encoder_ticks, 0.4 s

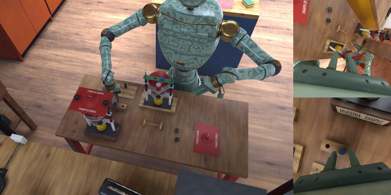R joints 63 55 -73 86 -124 68 -28, 546 -326 57, 24 19 -95, 62 -78 0, 35. L joints 65 66 -53 126 114 -71 -87, 445 172 281, 25 -64 -73, 26 -68 69, 24. Torso joints 304. Base. Camera 1258 235 1365, -52 -24 -82, -38 93 -3
2767,2676,1214,3025,633,2825,1725,35,2782,2800,1449,3477,3341,1242,1059,24,304,0,0,2048

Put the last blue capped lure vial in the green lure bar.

2759,2664,1214,3008,632,2812,1724,35,2782,2800,1449,3476,3342,1242,1059,24,304,0,0,2048
